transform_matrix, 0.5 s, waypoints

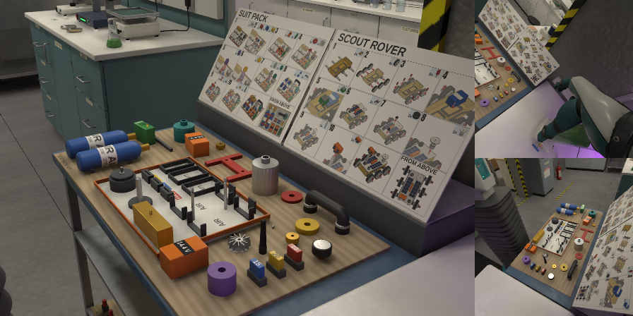R 330 -578 553, 0 0 -100, 100 0 0, 96, tips 15 -12 123, 23 105 124, 6 106 125, -10 40 67, -22 39 62. Base. Camera -156 -803 535, 72 56 -42, 62 -79 0
matrix: -0.001 1.000 0.002 0.330 1.000 0.001 -0.005 -0.578 -0.005 0.002 -1.000 0.553; gripper: 0.096; thumb: 0.015 -0.012 0.123; index: 0.023 0.105 0.124; middle: 0.006 0.106 0.125; ring: -0.010 0.040 0.067; little: -0.022 0.039 0.062
base: 0.000 0.000 0.000

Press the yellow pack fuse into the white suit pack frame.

matrix: -0.107 0.994 -0.022 0.345 0.994 0.107 -0.016 -0.583 -0.014 -0.023 -1.000 0.513; gripper: 0.053; thumb: 0.015 0.014 0.124; index: 0.024 0.078 0.125; middle: 0.006 0.081 0.125; little: -0.021 0.039 0.060
